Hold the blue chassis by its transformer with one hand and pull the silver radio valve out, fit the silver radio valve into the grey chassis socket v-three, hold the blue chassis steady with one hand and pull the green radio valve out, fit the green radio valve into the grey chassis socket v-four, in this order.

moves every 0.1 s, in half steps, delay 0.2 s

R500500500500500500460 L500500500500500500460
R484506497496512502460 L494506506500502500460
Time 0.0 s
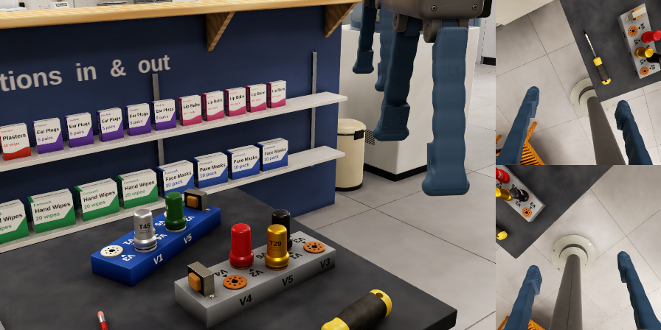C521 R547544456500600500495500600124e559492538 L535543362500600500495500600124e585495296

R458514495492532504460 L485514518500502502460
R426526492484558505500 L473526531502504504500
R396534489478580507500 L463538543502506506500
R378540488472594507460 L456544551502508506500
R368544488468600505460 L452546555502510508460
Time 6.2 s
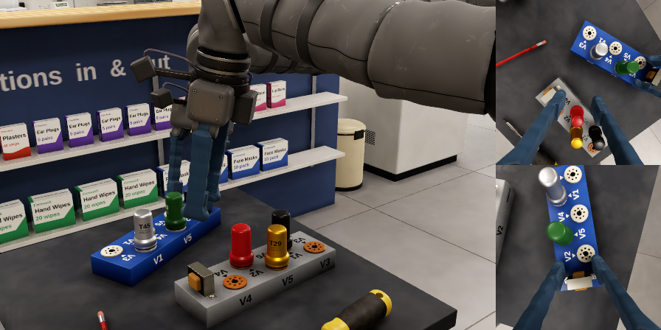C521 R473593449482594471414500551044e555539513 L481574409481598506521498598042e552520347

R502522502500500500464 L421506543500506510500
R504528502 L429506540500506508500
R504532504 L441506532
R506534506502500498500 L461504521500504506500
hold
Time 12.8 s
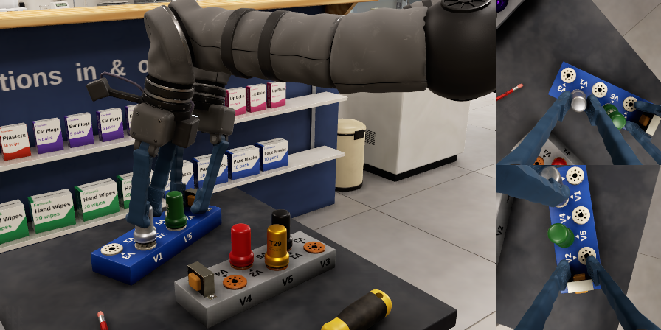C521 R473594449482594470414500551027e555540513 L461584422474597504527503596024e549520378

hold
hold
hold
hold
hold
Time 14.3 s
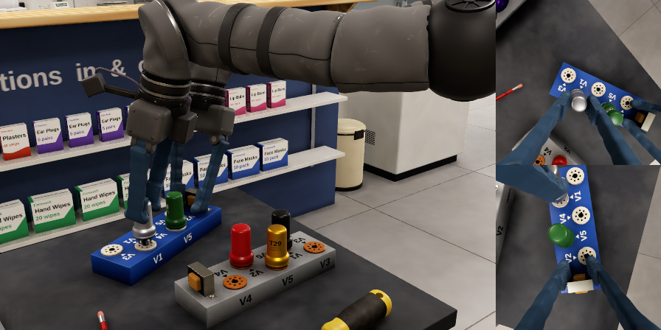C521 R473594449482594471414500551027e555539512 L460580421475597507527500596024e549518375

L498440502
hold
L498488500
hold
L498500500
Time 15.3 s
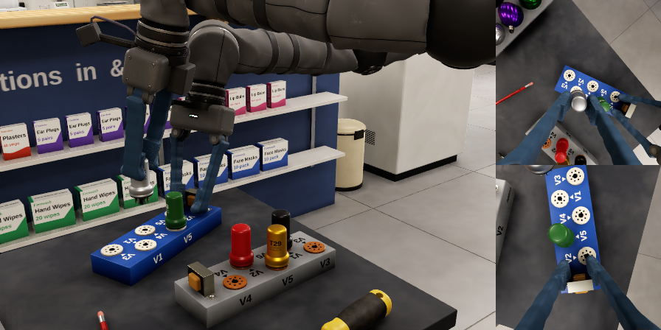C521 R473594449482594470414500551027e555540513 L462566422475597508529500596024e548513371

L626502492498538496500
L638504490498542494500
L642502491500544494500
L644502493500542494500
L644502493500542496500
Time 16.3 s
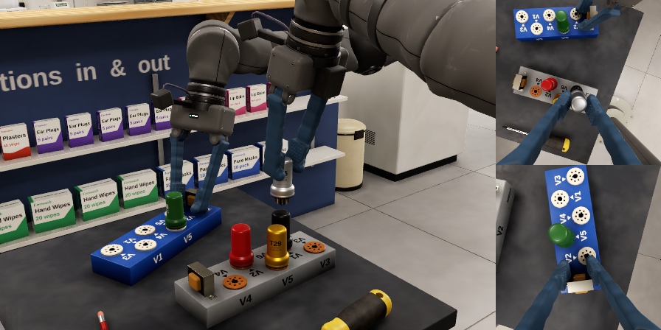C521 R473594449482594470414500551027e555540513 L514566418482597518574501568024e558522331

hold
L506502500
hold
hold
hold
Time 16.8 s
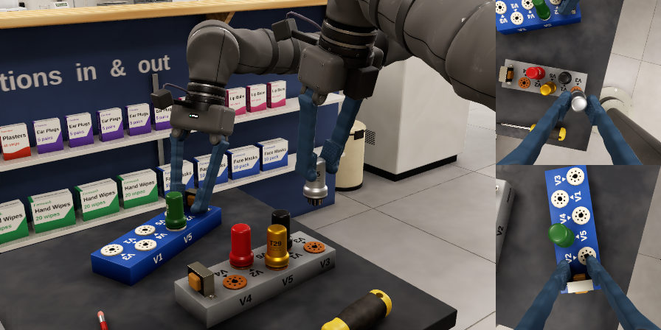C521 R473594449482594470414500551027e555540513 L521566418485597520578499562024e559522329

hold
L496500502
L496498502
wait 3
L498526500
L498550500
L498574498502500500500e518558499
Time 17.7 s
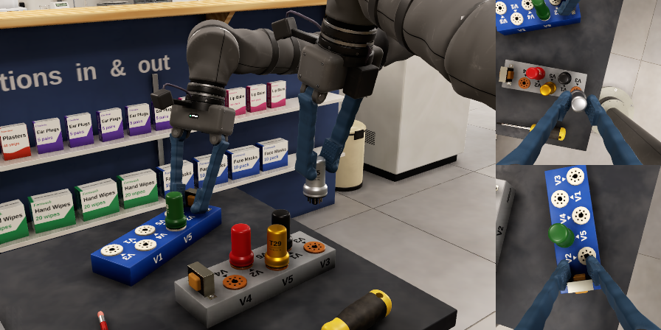C521 R473594449482594470414500551027e555540513 L521566418485597520578499563024e559522329

L498578500e520562499
L498568500
L498550500
L498534500
L498524500
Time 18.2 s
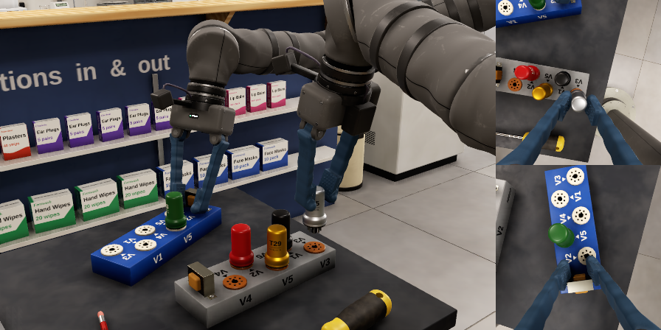C521 R473594449482594470414500551027e555540513 L521579418485597520578499562024e562533329

L498520500
L498520500
L500516500
hold
hold
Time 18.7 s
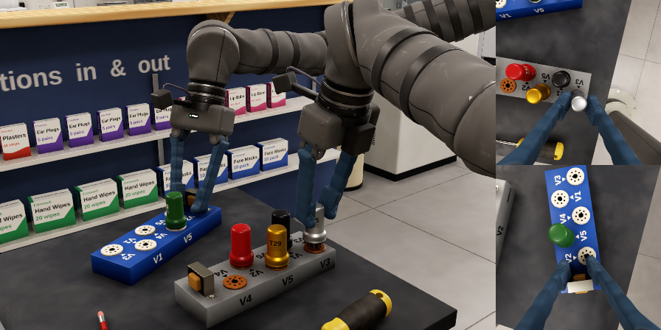C521 R473594449482594470414500551027e555540513 L521584418485597521578499562024e563535329

hold
L498516498
L498524498
L500532496
L500538496
L500538494502500498500
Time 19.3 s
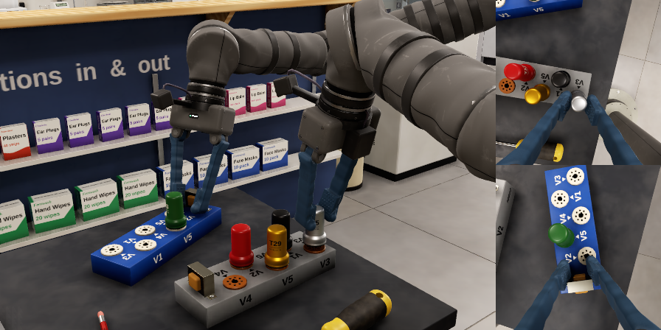C521 R473594449482594470414500551027e555540513 L521584418484597521578499562024e564536329

L502536494506500496500
L502532496496500498500
L502528500486500500500
L502524502488500500500
L500520500496500498500
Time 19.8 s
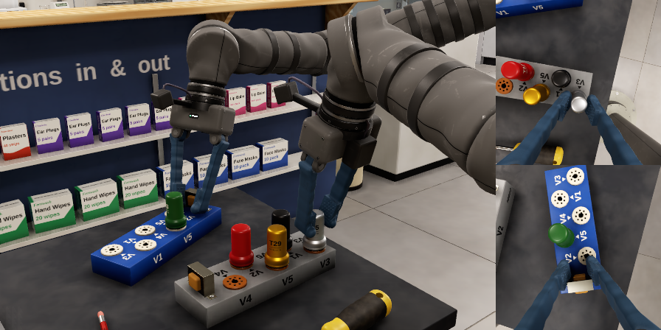C521 R473594449482594470414500551027e555540512 L521586417484596523578498562024e565538327

L498508500504500496500
L496494502
L496492502
hold
hold
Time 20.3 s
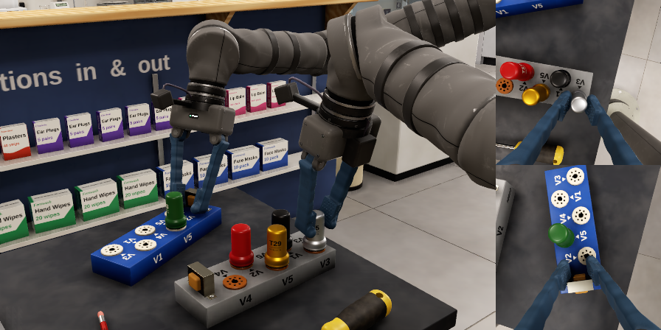C521 R473594449482594470414500551027e555540513 L521587418484597520578500562024e564536329

hold
L498496502
hold
hold
L498502500
L498504500498502500514
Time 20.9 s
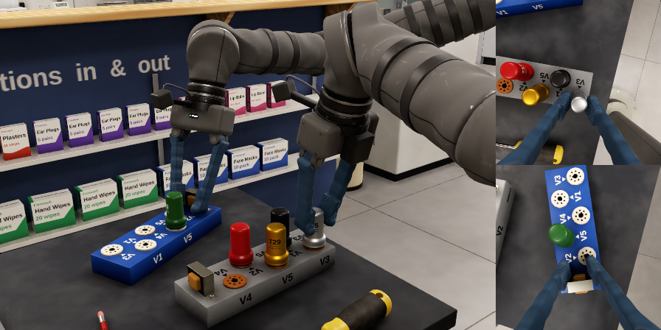C521 R473594449482594470414500551027e555540513 L521586418485597521578499563024e564536329

hold
hold
L498500500500500500500
hold
hold
L498486500500500500504
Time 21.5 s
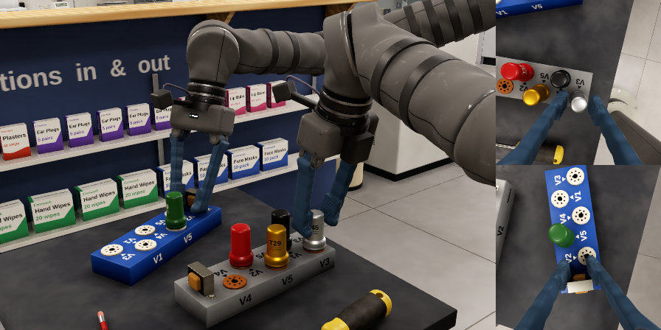C521 R473594449482594470414500551027e555540513 L521586418485597520578499562038e563536329

L498456500e492478500
L476438507502500500500
L441438520502498502500
L405458535504496502500
L379476544506494504500
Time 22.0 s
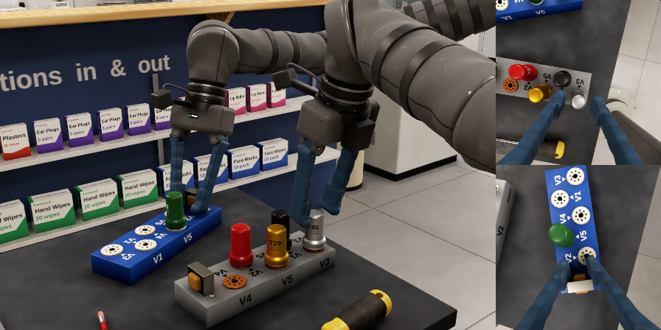C521 R473594449482594470414500551027e555540513 L519579418484597521578499562042e561532331

L364492548506492506500
L358500550506492508500
L356502551506492508500
L356504551508492508500
L366504548508494508500
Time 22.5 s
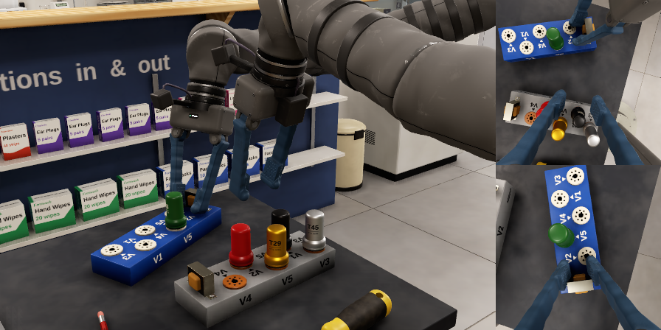C521 R473594449482594470414500551027e555539512 L494575427481595523576499566042e554529348

L385504540506494508500
L415504529504496508500
L447504516
hold
hold
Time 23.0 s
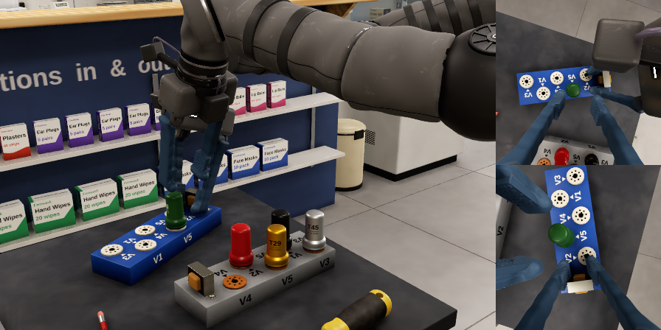C521 R473594449482594471414500551027e555539512 L471575436478594526573498568042e550525368

L496502502
hold
L498504500
R504538504 L496518500
R504540502 L496534500500498500500
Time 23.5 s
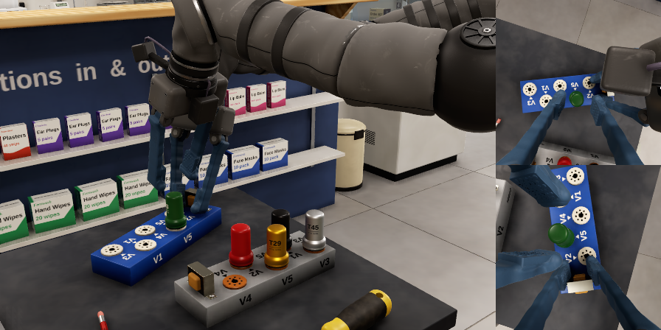C521 R473594449482594470414500551027e555539512 L469575436476593526573500568042e550525368

L498546502
L498550502
L498544500
L498536500
L498522500
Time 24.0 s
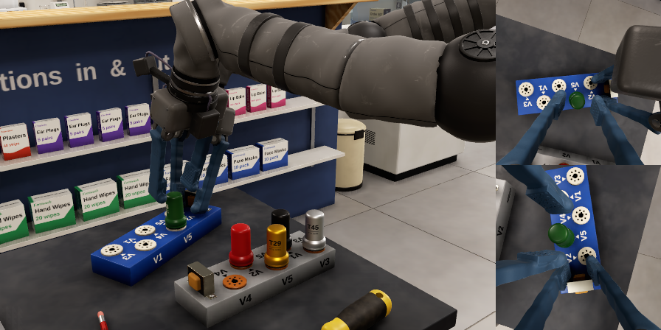C521 R473594449482594470414500551027e555539512 L469582437475593526572500569042e551529369

hold
hold
L498504500500500500460
L498502500500500500460
L498502500500500500460
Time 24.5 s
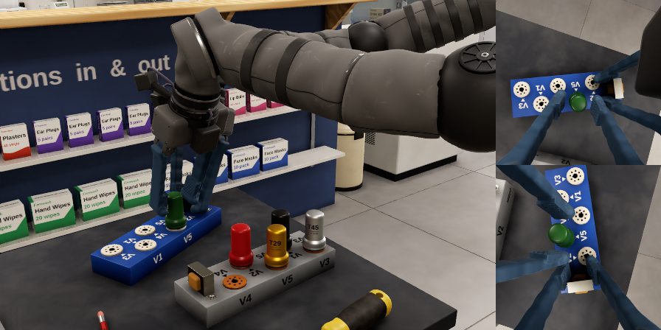C521 R473594449482594470414500551027e555539512 L469586437475593526572500569042e552530369

hold
L498502500500500500462
hold
hold
L496496498506500494500
L494492498508500492500
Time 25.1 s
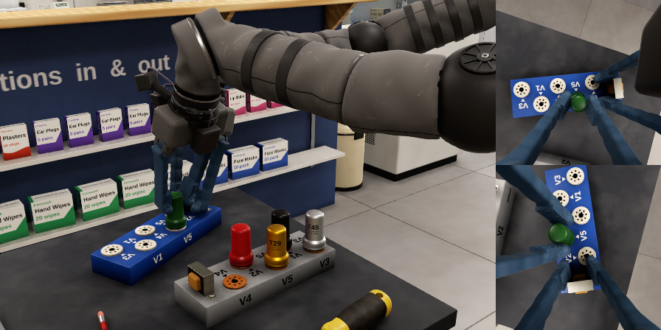C521 R473594449482594470414500551027e555539512 L469586437475593526572500569024e552531369

L498490502498500500500
L502490506488500512500
L500490502496500506500
L494490498508500492500
L496490498506500496500
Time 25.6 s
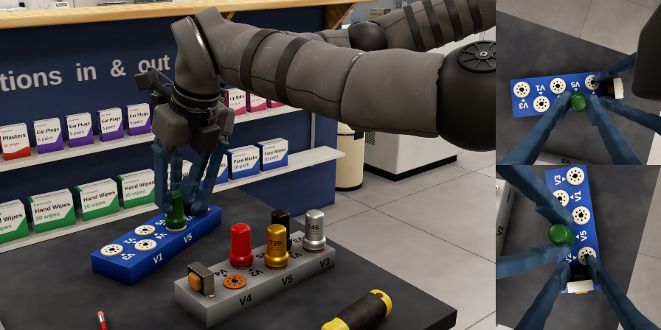C521 R473594449482594470414500551027e555539512 L469585437474593524572503569024e552530369

L502490504492500510500
L500490502496500506500
L494490498508500492500
L496490498506500496500
L502490504494500510500
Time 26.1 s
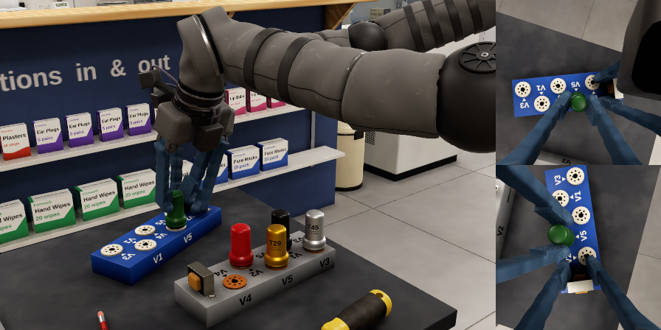C521 R473594449482594471414500551027e555539512 L469585436476593526572500569024e551530369

L500490502496500506500
L496490498508500492500
L496490500504500496500
L502490504494500508500
L500490502496500504500
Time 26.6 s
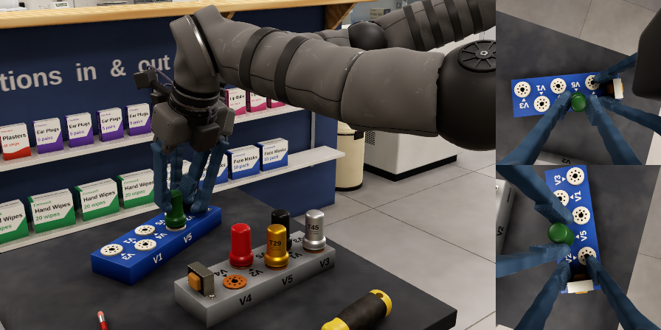C521 R473594449482594471414500551027e555540513 L469585436477593527572498569024e551530369

L496490496508500492500
R504540502 L498492498506500496500
L502490502494500510500
L502490502496500504500
L496494496508500492500
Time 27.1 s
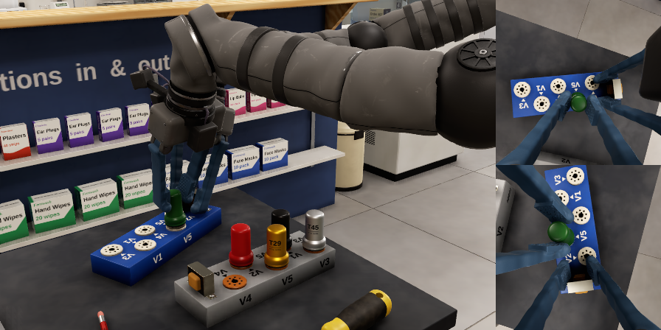C521 R473594449482594471414500551027e555539512 L469584437475593526572501569024e551530369

L498502498504500494500
L502508502492500508500
L502506502496500504500
L496502496508500490500
L494502494510500488500
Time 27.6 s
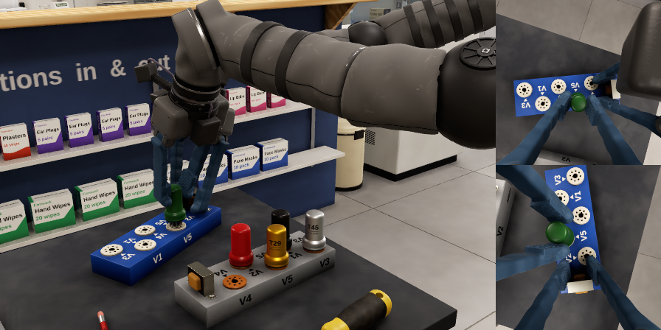C521 R473594449482594471414500551027e555539512 L469583437473593524572503569024e551530368

L498500500500500498500
hold
L502502502494500504500
L500502500
hold
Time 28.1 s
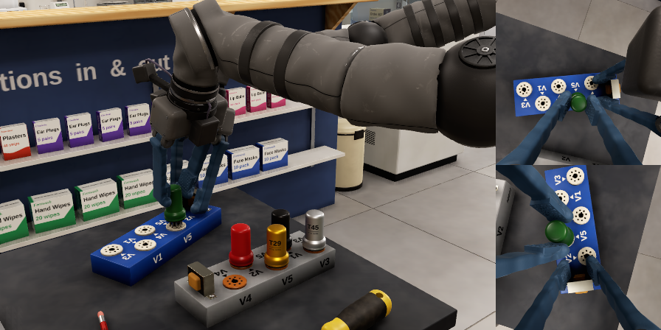C521 R473594449482594470414500551027e555539512 L469583437475593526572500569024e551529369

hold
L498492500
L498480500
L498454500
L498434502
L492426504
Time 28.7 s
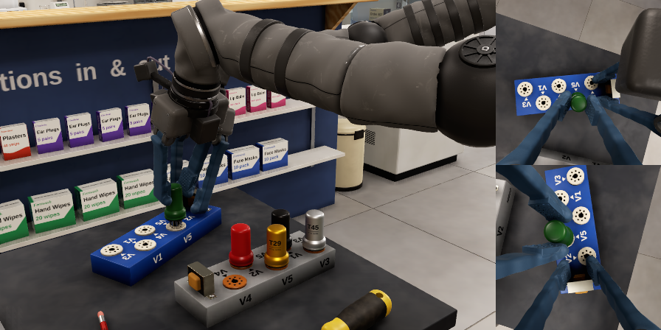C521 R473594449482594470414500551027e555539512 L469581436475593526572500569024e551529369

L484428507
L472446515
L461464519
L467482517
hold
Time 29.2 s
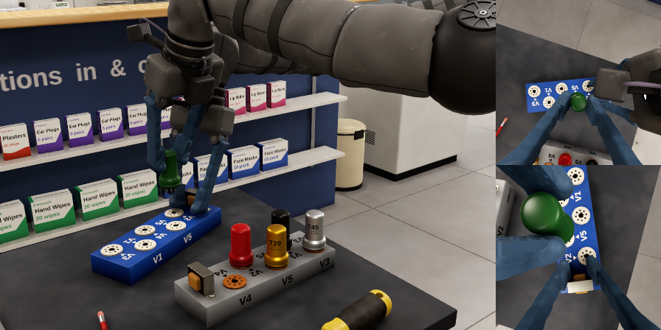C521 R473594449482594470414500551026e555539512 L467567438476593526572500569024e549519374

hold
hold
hold
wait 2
R502522502 L515502476498480496500
R500508500500500500500 L532502451496458494500e500514428
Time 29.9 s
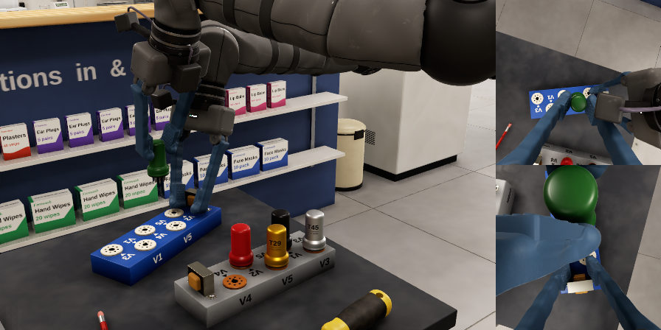C521 R473594449482594470414500551026e555540512 L464565440475593526572500569024e549517378

R500502500 L555504418496430490500e503516392
R500498500500500500523 L571502394496410490500
L582502381496398490500
R500496500 L586502375496392494500
R498494500 L588502373496390500500
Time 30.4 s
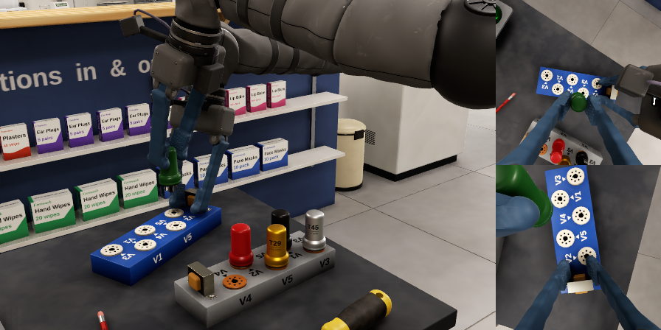C521 R473594449482594470414500551026e555539513 L472566426471595513540500592024e550520357

R500496500 L586502375496392506500
R500494500 L578500386498404508500
R500490500 L563500406500420510500
R500474500 L542500439500448506500
R500460500
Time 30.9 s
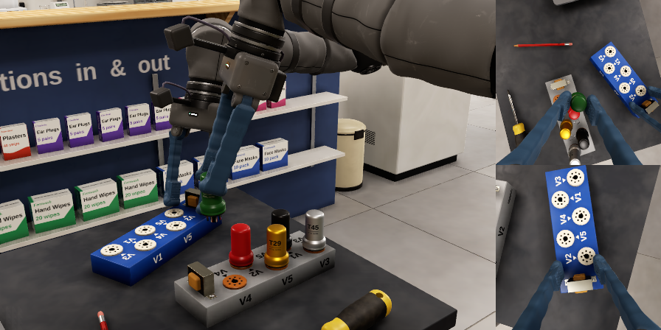C521 R473593449482594470414500551050e554539513 L489566402467594489469500595024e554514337

R500462500 L508498488498488500500
hold
hold
hold
hold
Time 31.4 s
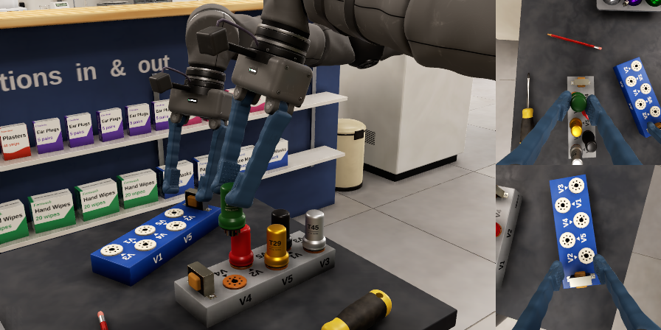C521 R473587449482594470414500551050e554536514 L493566396468593483453500588024e555512335

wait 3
L502498500
hold
hold
L500500500
hold
hold
R500466500 L500524500
R504430500 L500548500
R516404505 L500570500
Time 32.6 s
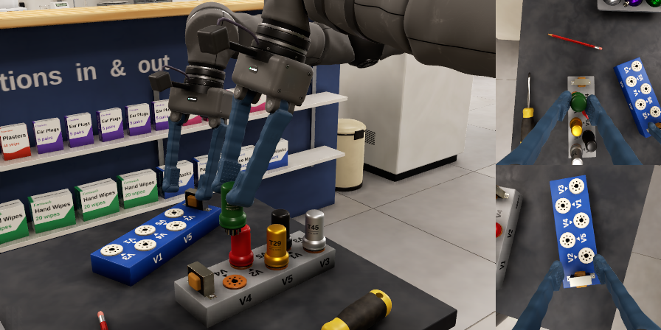C521 R473587449482594470414500551050e553536514 L493566396468593482453500588024e555512335

R536404507 L500576500
R558418514 L500566500
R575436518 L500550500
R577452520 L502534500
R569466518 L502522500
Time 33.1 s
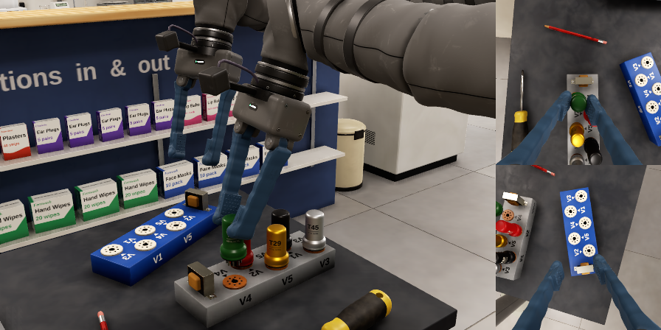C521 R479569450481594470414499551050e554529522 L493579396468593482453500588024e556521336

R548480512 L502520500
L500518500
L500514500
hold
hold
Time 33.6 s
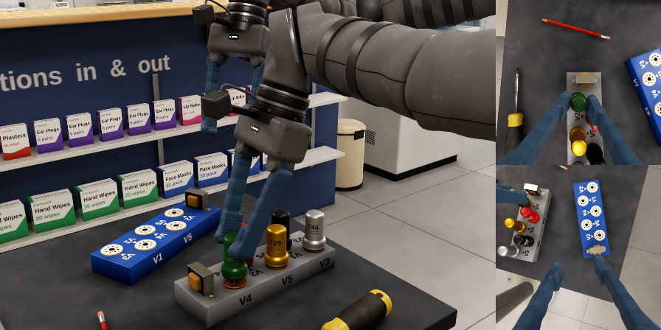C521 R490564453482594470414499551050e557528529 L493583396468593482452500588024e556523336

hold
L500514500
L502522500
L504532498
L506538498
L506538496504500504500
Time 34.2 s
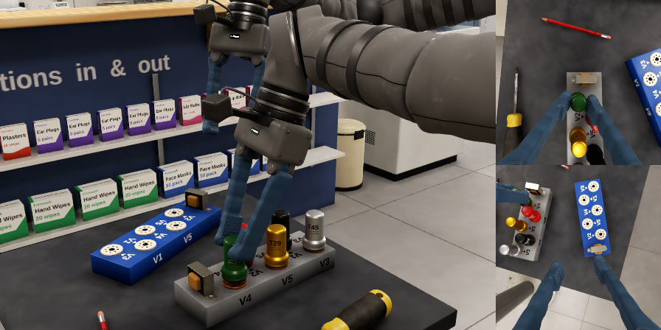C521 R490564453482594470414500551050e557528529 L493584396467593482452500588024e556523336

L508536496504500504500
L504534498500500494500
L502528498495500484500
L502528498496500486500
L504524498500500496500
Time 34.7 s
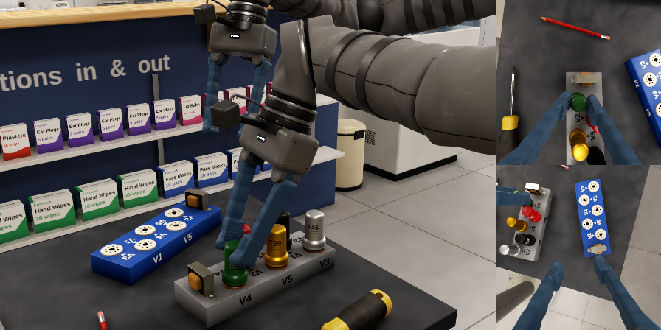C521 R490564453482594470414500551050e557528529 L493585396464592483452497588024e557525334

L504512500
L502500500
L500496502
hold
hold
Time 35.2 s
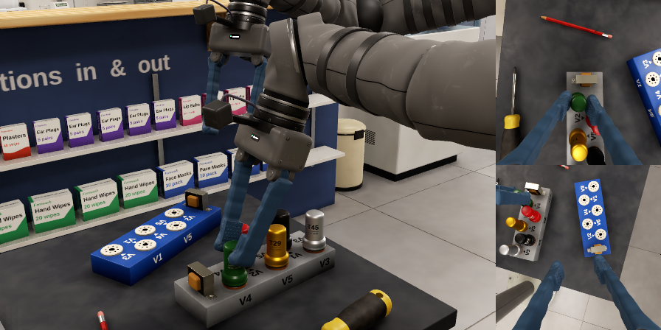C521 R490564453482594470414500551050e557528529 L493586396467593482452500588024e557524336

hold
hold
L500498500
L500500500500500500510
L500500500500500500507
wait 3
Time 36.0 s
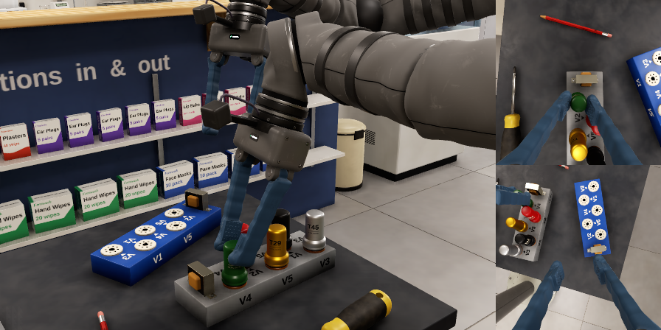C521 R490564453482594470414500551050e557528529 L493586396468593482452500588028e556524336

hold
L500498500
L500476500
L502450500500500500540
L504416498500500500540
L514396496500500500540
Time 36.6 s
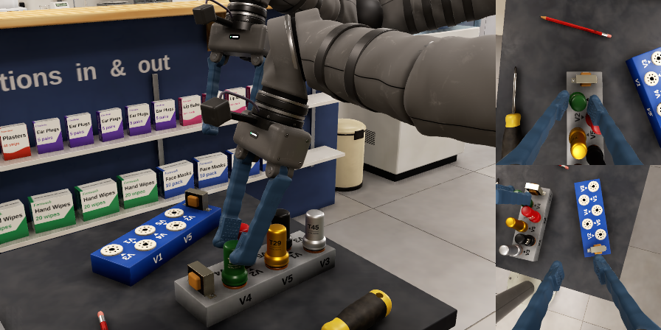C521 R490564453482594470414500551050e557528529 L493584396468593482452500588031e556523336

L538396491500500500540e503436474
L564408488500500500540
L577430484500500500519
L572448486
L550470490
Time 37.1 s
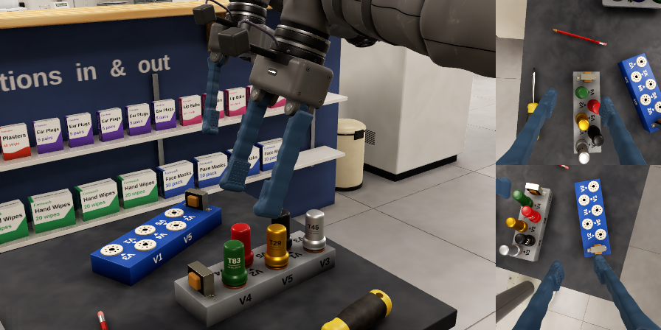C521 R490564453482594470414500551050e557528529 L499565395467593483453499588071e556512332

hold
hold
hold
L502502500
hold
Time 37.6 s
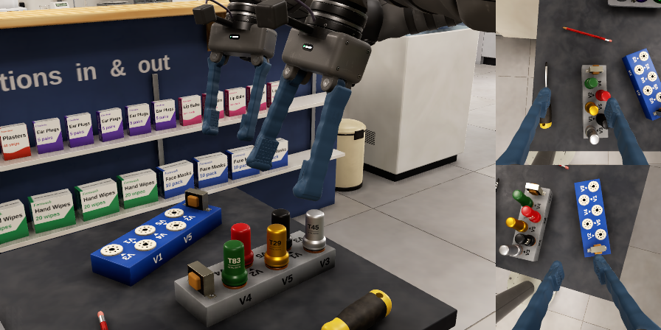C521 R490564453482594470414500551050e557528529 L507559393467593483453500588090e558505327

hold
hold
L500500500
hold
hold
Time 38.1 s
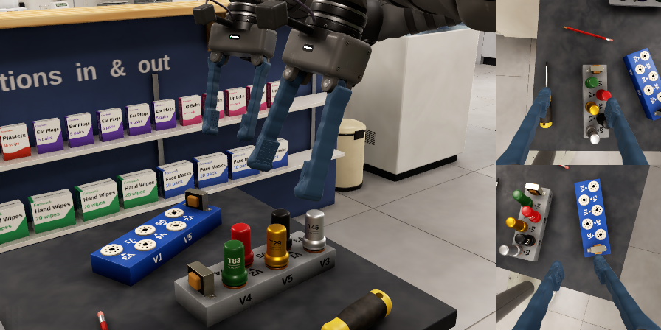C521 R490564453482594470414500551050e557528529 L508560393467593483453500588090e558505327

hold
hold
hold
hold
hold
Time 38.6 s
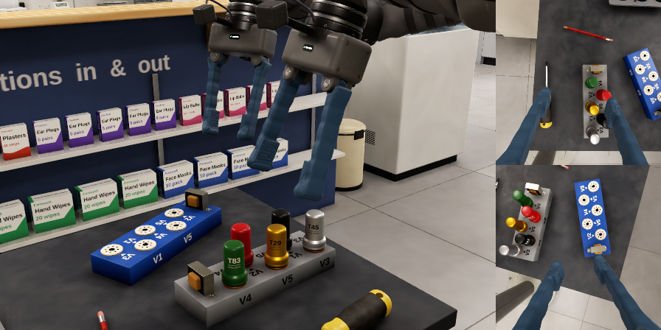C521 R490564453482594470414500551050e557528529 L508560393467593483453500588090e558505327

done
